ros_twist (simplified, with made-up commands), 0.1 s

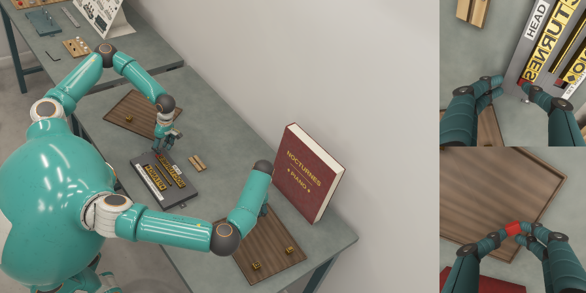R 549 -347 58, 0 -1 -100, -37 93 -1, 14, tips 0 -17 145, 12 19 147, -12 10 144. L 448 92 49, -2 0 -100, -95 -31 2, 30, tips 0 24 146, 12 -24 147, -12 -23 147. Base. Camera -229 -929 1336, 49 51 -71, 79 -59 12

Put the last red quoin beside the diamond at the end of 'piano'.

right_twist: {linear: {x: 0.000, y: 0.000, z: 0.000}, angular: {x: 0.00, y: 0.00, z: 0.00}}
right_gripper: {position: 0.000}
right_thumb: {thumb_x: 0.000, thumb_y: 0.000, thumb_z: 0.000}
right_index: {index_x: 0.000, index_y: 0.000, index_z: 0.000}
right_middle: {middle_x: 0.000, middle_y: 0.000, middle_z: 0.000}
left_twist: {linear: {x: 0.001, y: 0.000, z: 0.053}, angular: {x: 0.00, y: 0.00, z: 0.00}}
left_gripper: {position: 0.036}
left_thumb: {thumb_x: 0.000, thumb_y: 0.012, thumb_z: 0.002}
left_index: {index_x: 0.000, index_y: 0.000, index_z: 0.000}
left_middle: {middle_x: 0.000, middle_y: 0.000, middle_z: 0.000}
cmd_vel: {linear: {x: 0.000, y: 0.000}, angular: {z: 0.00}}
